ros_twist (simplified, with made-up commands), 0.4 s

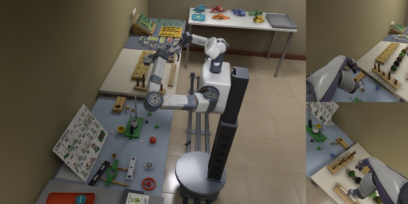R 377 -415 1102, 0 0 -100, 97 26 0, 69, tips 15 5 124, 23 88 125, 7 89 125, -10 40 66, -21 39 59. L 482 -54 1240, 3 -42 -91, -91 37 -20, 30, tips 15 -24 124, 24 -69 125, 6 -69 125, -10 -40 66, -21 -39 60. Base. Camera 158 1418 2088, 16 -77 -62, -98 -22 2

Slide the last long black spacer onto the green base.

right_twist: {linear: {x: 0.000, y: 0.000, z: 0.000}, angular: {x: 0.00, y: 0.00, z: 0.00}}
right_gripper: {position: 0.069}
right_thumb: {thumb_x: 0.000, thumb_y: 0.000, thumb_z: 0.000}
right_index: {index_x: 0.000, index_y: 0.000, index_z: 0.000}
right_middle: {middle_x: 0.000, middle_y: 0.000, middle_z: 0.000}
right_ring: {ring_x: 0.000, ring_y: 0.000, ring_z: 0.000}
right_little: {little_x: 0.000, little_y: 0.000, little_z: 0.000}
left_twist: {linear: {x: 0.000, y: 0.000, z: 0.000}, angular: {x: 0.00, y: 0.00, z: 0.00}}
left_gripper: {position: 0.030}
left_thumb: {thumb_x: 0.000, thumb_y: 0.000, thumb_z: 0.000}
left_index: {index_x: 0.000, index_y: 0.000, index_z: 0.000}
left_middle: {middle_x: 0.000, middle_y: 0.000, middle_z: 0.000}
left_ring: {ring_x: 0.000, ring_y: 0.000, ring_z: 0.000}
left_little: {little_x: 0.000, little_y: 0.000, little_z: 0.000}
cmd_vel: {linear: {x: 0.000, y: 0.000}, angular: {z: -0.597}}
